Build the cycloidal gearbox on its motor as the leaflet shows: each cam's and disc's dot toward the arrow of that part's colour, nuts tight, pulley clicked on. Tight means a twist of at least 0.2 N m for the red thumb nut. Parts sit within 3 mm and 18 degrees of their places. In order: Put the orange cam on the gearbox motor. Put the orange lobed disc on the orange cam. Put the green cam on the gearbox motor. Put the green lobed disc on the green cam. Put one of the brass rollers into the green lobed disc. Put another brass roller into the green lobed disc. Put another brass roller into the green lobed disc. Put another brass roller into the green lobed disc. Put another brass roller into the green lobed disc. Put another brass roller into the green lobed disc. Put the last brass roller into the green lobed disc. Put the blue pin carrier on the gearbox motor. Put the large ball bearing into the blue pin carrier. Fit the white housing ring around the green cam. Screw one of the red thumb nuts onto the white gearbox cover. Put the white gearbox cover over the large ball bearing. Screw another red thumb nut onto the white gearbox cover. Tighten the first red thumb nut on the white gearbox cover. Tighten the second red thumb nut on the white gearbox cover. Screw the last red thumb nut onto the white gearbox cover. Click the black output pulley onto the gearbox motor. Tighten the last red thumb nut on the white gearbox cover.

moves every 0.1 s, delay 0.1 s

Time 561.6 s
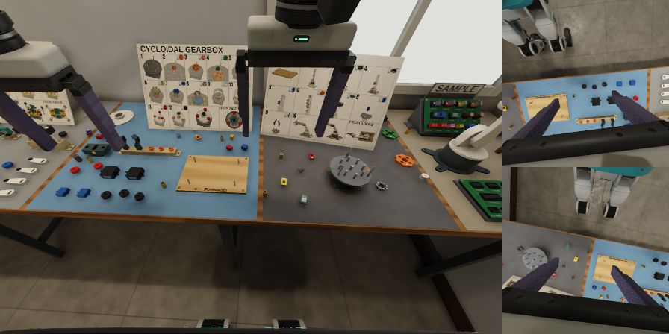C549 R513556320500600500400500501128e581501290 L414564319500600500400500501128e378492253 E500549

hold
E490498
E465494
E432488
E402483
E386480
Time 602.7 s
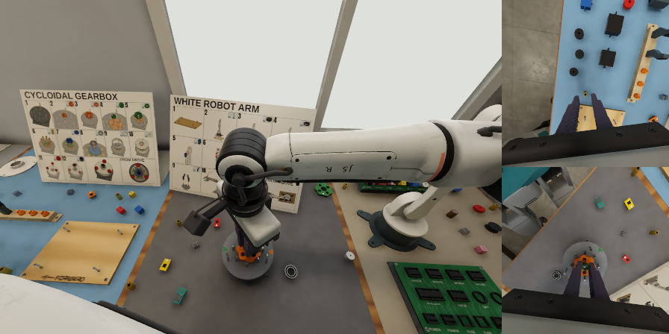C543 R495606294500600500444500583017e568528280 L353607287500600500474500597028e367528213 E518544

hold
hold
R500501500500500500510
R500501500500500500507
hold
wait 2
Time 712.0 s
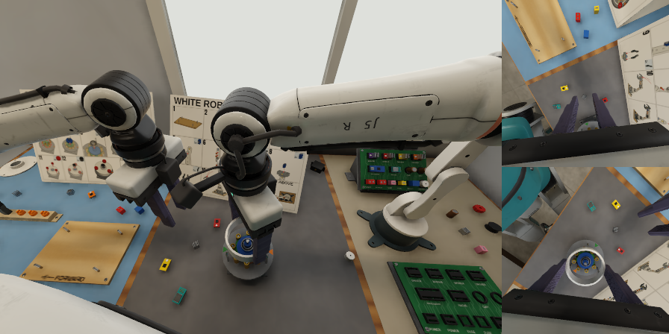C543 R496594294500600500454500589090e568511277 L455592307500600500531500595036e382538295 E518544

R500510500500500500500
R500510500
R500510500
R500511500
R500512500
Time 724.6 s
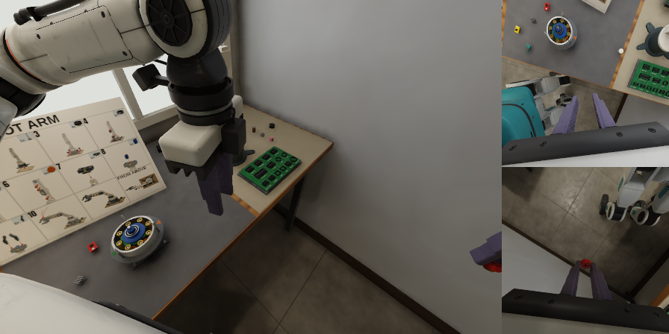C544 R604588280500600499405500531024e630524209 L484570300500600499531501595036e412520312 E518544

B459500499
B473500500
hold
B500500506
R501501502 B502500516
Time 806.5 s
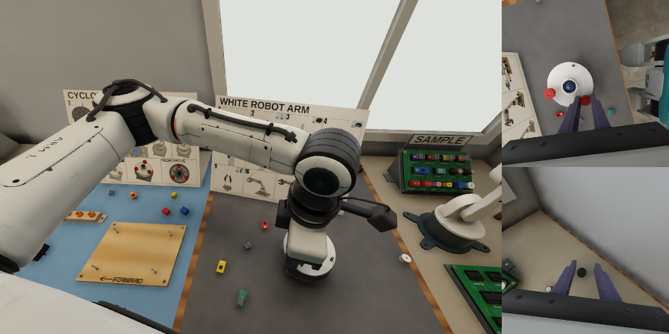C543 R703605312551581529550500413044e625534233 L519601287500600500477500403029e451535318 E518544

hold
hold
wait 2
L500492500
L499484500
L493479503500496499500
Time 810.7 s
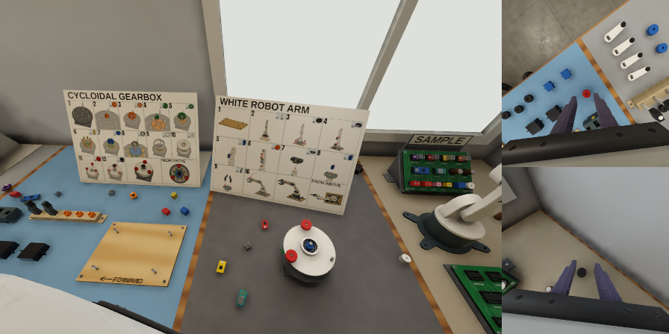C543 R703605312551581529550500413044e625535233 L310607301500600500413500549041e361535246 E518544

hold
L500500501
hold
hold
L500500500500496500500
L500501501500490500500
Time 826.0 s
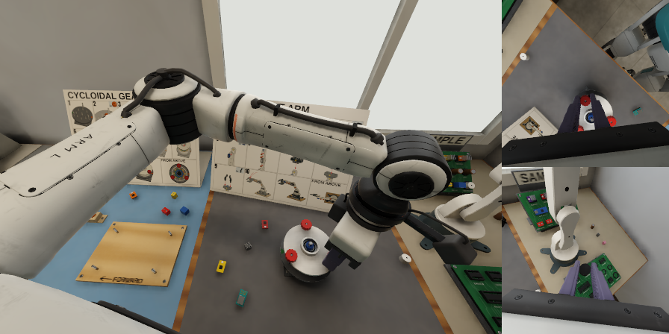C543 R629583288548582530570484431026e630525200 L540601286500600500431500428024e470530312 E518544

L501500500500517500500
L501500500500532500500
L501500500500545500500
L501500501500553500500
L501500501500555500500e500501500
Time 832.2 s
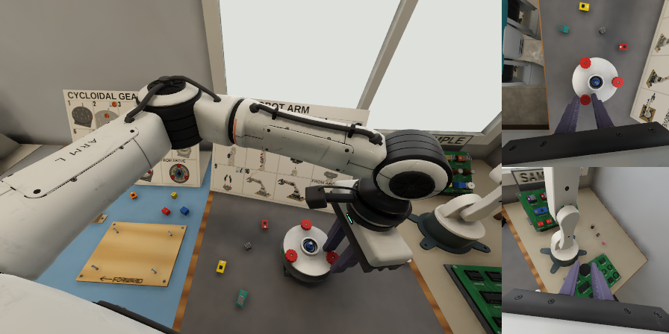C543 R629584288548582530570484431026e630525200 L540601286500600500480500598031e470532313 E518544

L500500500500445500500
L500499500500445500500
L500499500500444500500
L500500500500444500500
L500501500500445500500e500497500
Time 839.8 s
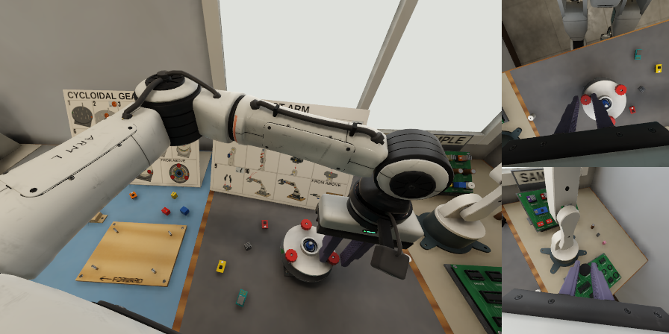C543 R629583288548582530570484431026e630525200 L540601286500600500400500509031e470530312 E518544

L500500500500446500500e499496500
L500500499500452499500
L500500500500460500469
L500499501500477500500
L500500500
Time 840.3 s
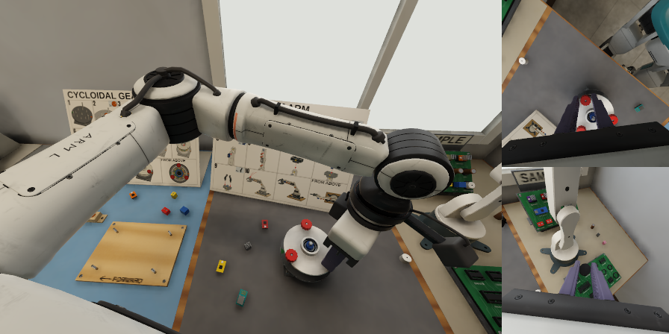C543 R629583288548582530570484431026e630525200 L540601286500600500429500429031e470529312 E518544

L500500500500499500500
hold
hold
L500500500500503500500
L500500500500517500500
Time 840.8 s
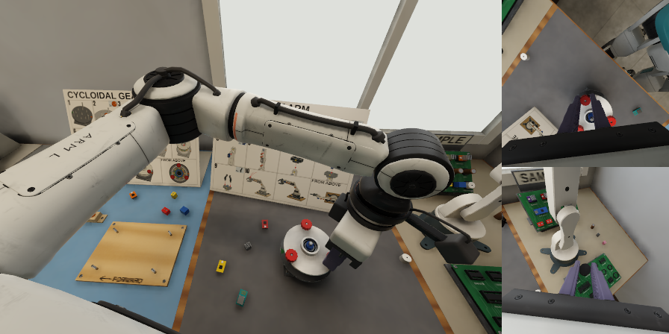C543 R629583288548582530570484431026e630525200 L540600286500600500431500428024e470529312 E518544

L500500500500534500500
L500500500500546500500e500500500
L500500501500553500500
L500500501500557500500
L501500501500557500500
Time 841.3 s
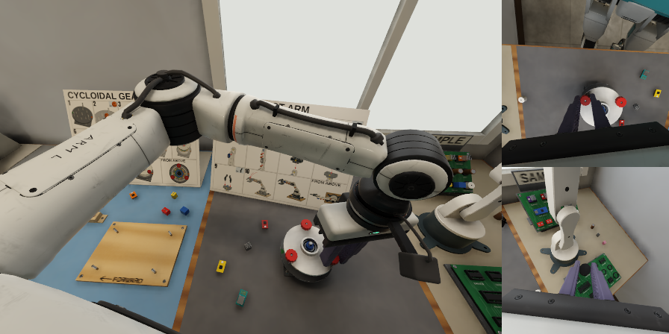C543 R629583288548582530570484431026e630525201 L540601286500600500400500497024e470530313 E518544

L501500501500557500500e500501500
L501500501500557500500
L501500500500557500500
L501500500500558500500
L501500500500558500500e500501500
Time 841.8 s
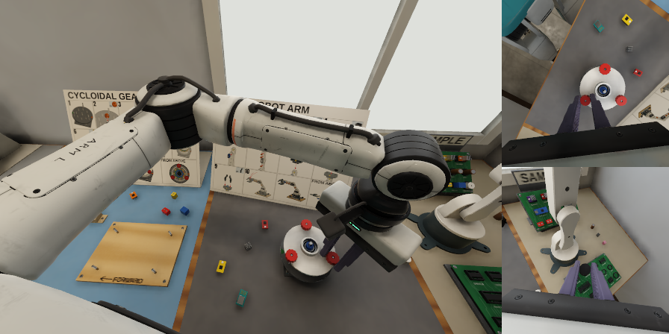C543 R629583288548582530570484431026e630525200 L540601286500600500451500587024e470532313 E518544

L501500500500557500500
L501500500500558500500
L500500500500558500500e500500500
L500500500500558500500
L500500500500558500500
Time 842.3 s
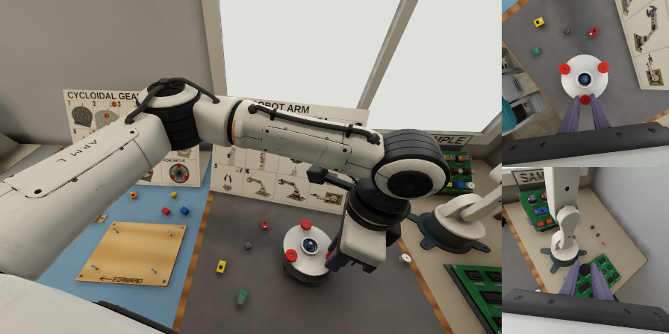C543 R629583288548582530570484431026e630525200 L540601286500600500555500583024e470533313 E518544

L500500500500558500500
L500500500500559500500e500500500
L501500500500558500500
L501500500500558500500
L501500500500558500500e500500500
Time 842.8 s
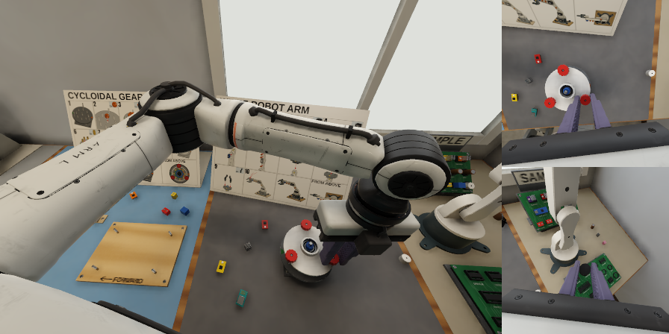C543 R629584288548582530570484431026e630525200 L540601286500600500599500490025e470534313 E518544

L501500500500558500500
L501500500500558500500
L500500499500557499500
L500500499499551500500e499499500
L500500500500542500500
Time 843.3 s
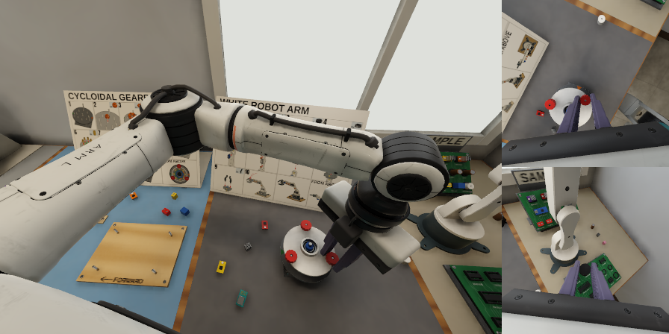C543 R629584288548582530570484431026e630525200 L540601286500600500538500408025e470535313 E518544

L500500500500525500500
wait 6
L500501500
hold
hold
L500501500500508500500
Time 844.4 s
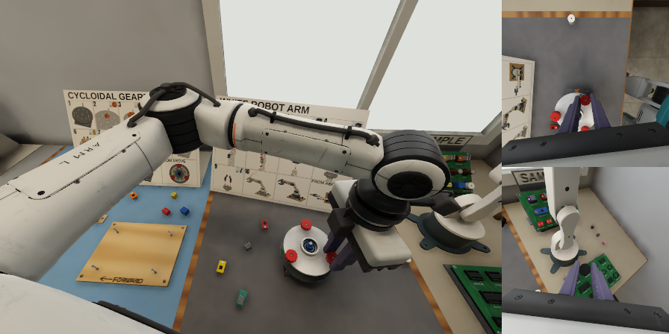C543 R629584288548582530570484431026e630525200 L540601286500600500509500400024e470535313 E518544

L500501500500515500500
L500501500500518500500
L500501500500517500500
L500500500500511500500
hold
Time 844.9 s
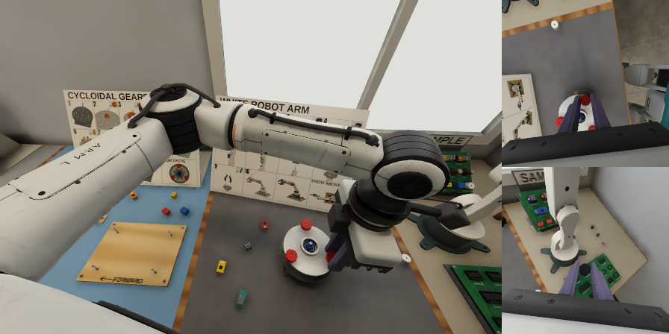C543 R629584288548582530570484431026e630525200 L540601286500600500484500401024e470535313 E518544

hold
L500500500500500500510
L500500500500500500506
hold
hold
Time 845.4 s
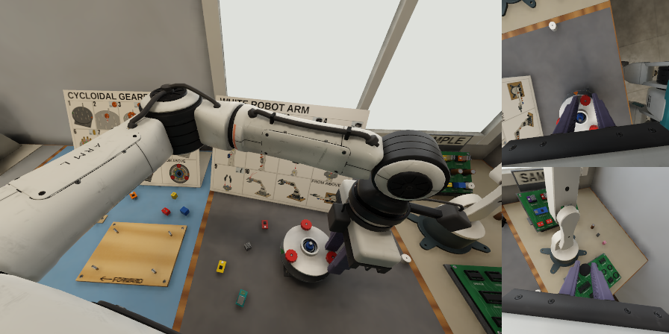C543 R629584288548582530570484431026e630525200 L540601286500600500483500401034e470535313 E518544

hold
hold
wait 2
L500493500
L500485500
L499474500
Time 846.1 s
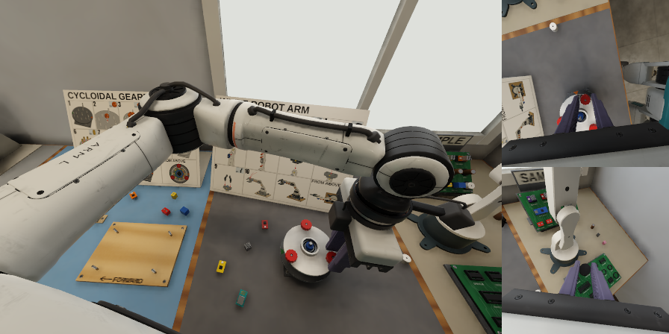C543 R629584288548582530570484431026e630525200 L540599286500600500483500401030e470534313 E518544

L498463500e499479499
L494454500e496474499
R499500500 L488449500e493473499
R492500501 L480456500e485478502
R482499501501500501500 L471466501e477483505
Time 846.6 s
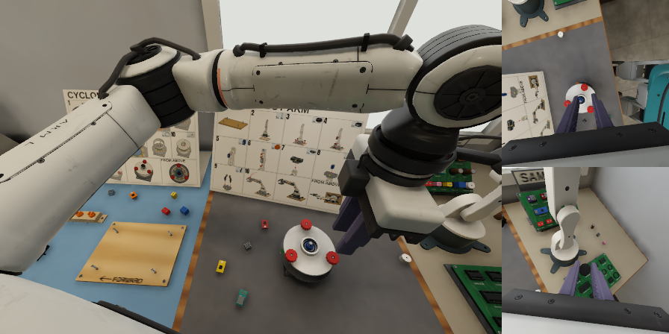C543 R628583288548582530570484431026e630525201 L536576286501600500483500401030e467523312 E518544

R468500502501501501500 L460477501
R456500503501501501500 L450484500
R444500504502501501500 L443487501
R436500504503501502500e486476552 L441487501e448498505
R433500505503501502500e478474559 L440487501e446498501
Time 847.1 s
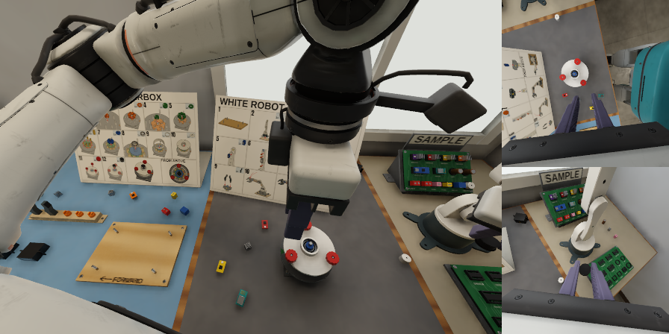C543 R605583289548582532569487429026e628518214 L511565287501600501483501401030e448518317 E518544

R433500505503501502500e470477563 L439487501e445500497
R432501504502501502500e462481564 L440488501e445501494
R432500504502501503500e454484562 L443488500e447503489
R433500505503502503500e448488557 L450490500e453505486
R433501505503501503500e442492551 L458492501e461505485
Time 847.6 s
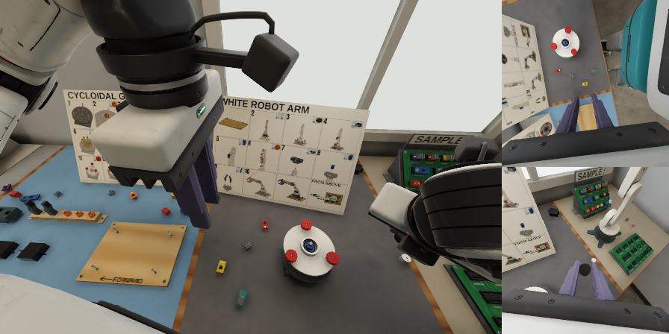C543 R568583292546581535568493427026e610506249 L479557287501600501483501401030e417519314 E518544

R434502505503501502500 L470494501e474504489
R437503505503501502500 L481496500e484502492
R448510504502501502500 L491498500e493500496
R461517503502500502500
R478519502
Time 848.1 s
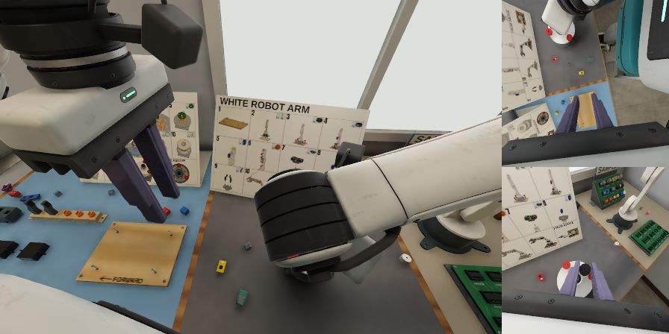C543 R536586294545581538566498425026e578505271 L467555287501600500483500401030e403520309 E518544

R491517501 L500501500
R498510501
hold
R500500500
hold
hold
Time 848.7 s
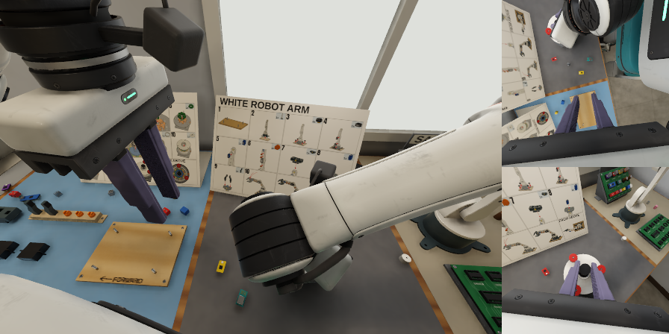C543 R531592294544581539567500425026e571509275 L467555287500600500483500401030e403520309 E518544

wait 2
R500504500
R500509500
R500510500
R499509500
hold
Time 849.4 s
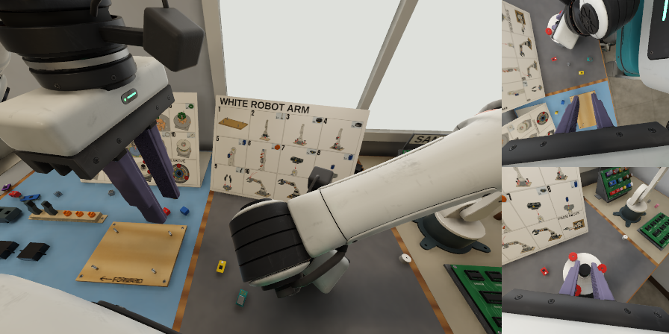C543 R531595294544581540567500425026e570511276 L467555287500600500483500401030e403520309 E518544

R500502501
hold
hold
hold
hold
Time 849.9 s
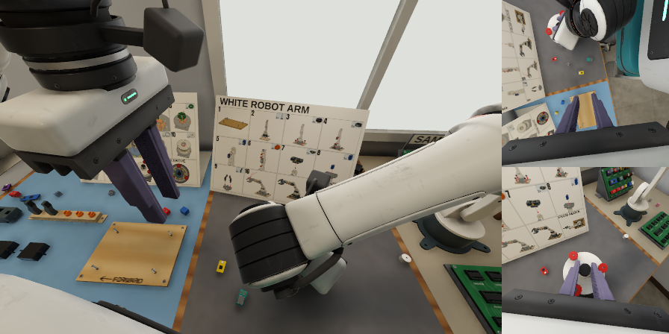C543 R531596294544581539567500425026e570512276 L467555287500600500483500401030e403520309 E518544

hold
R500503500
R500506500
R500508500
R500510500
R500510500
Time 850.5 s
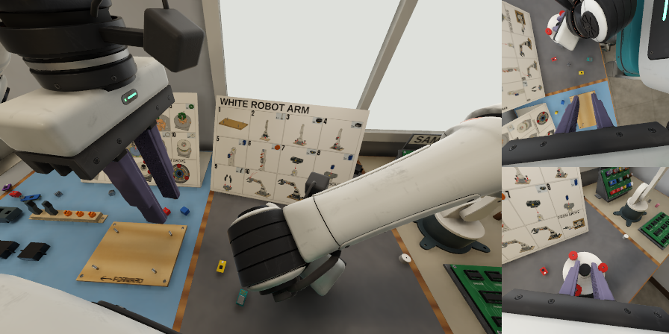C543 R531597295545580540567500425026e569512277 L467555287500600500483500401030e403520309 E518544

R500511500
hold
hold
R500508500
R500505500
R500502500
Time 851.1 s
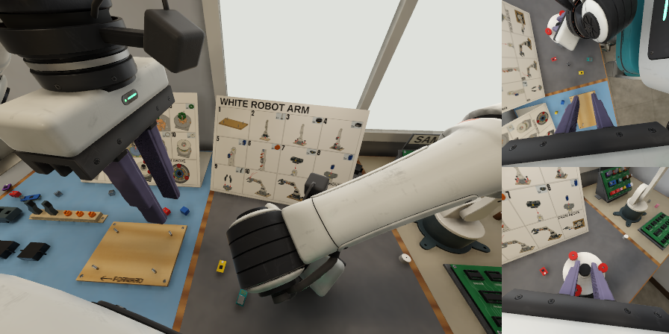C543 R531597294545580540566500425026e569512277 L467555287500600500483500401030e403520309 E518544

R500499500
R500497500
R500496500
hold
hold
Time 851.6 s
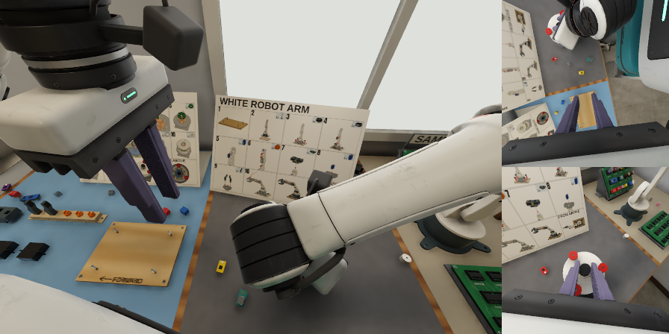C543 R531596294544581539567500426026e570512276 L467555287500600500483500401030e403520308 E518544

R500499500
R500501500501500500510
R500501500500500500507
hold
hold
hold
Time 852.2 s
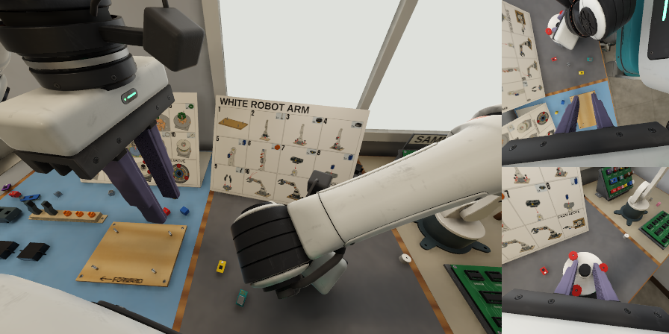C543 R531597294544581539567500425036e570512276 L467555287500600500483500401030e403520309 E518544

hold
hold
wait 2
R500493500
R501486500
R504480501499500501500
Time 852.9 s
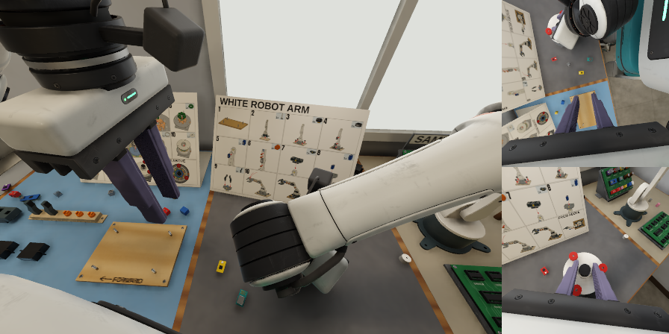C543 R531595294544581539567500425033e570511276 L467555287500600500483500401030e403520309 E518544

R509478502498500503500
R518486503495500506500
R527496504492500509500
R536503506489500512500
R544507507487500514500
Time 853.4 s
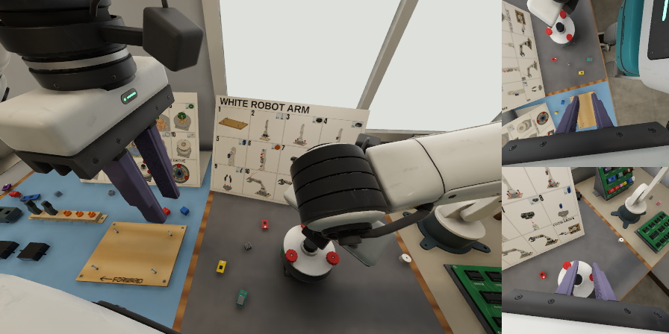C543 R541588296534589531567500426033e587508269 L467555287500600500483500401030e403520308 E518544

R548509508486500515500
R548508508485500516500
R542506507487500514500 L500500500
R535505505490500511500
R525504504493500508500
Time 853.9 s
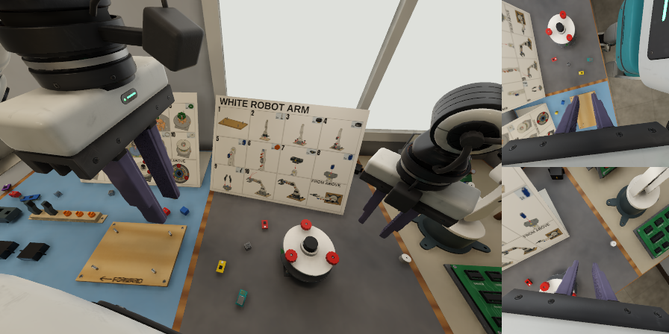C543 R565592300507600506567500425033e616520247 L467555287500600500483500401030e402520309 E518544

R516502503495500505500
R508500501
R502500500500500500500
hold
hold
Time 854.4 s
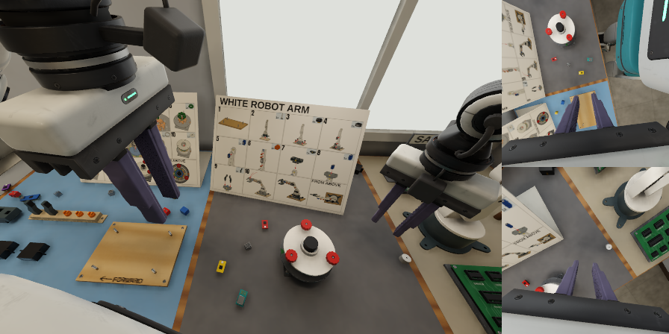C543 R571592301500600500567500425033e620523243 L467555287500600500483500401030e403520309 E518544

hold
hold
hold
hold
hold
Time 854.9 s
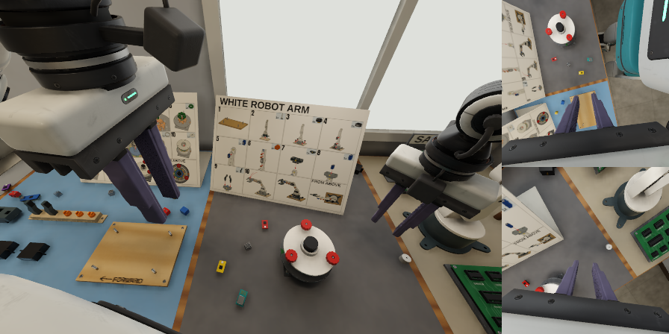C543 R571592301500600500567500425033e620523243 L467555287500600500483500401030e403520309 E518544

hold
hold
hold
hold
hold
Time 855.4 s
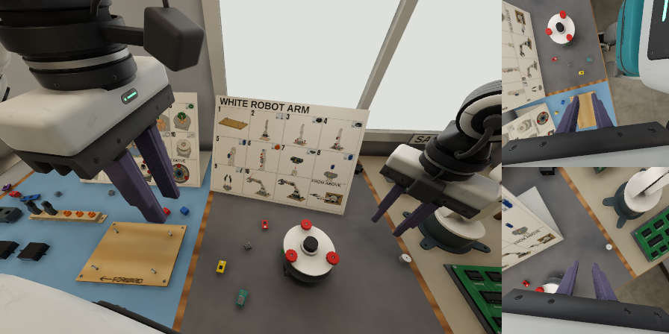C543 R571592301500600500567500425033e620523243 L467555287500600500483500401030e403520309 E518544

done
